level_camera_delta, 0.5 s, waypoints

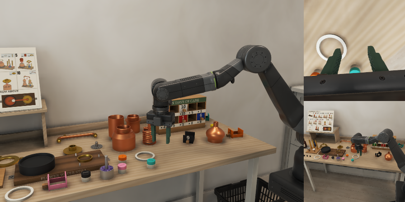R 38 421 1069, 2 100 4, 93 0 -37, 52. Base. Camera 506, 0 23 97, 100 0 0

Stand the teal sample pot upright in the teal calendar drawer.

R458514416495517502500 B500500500
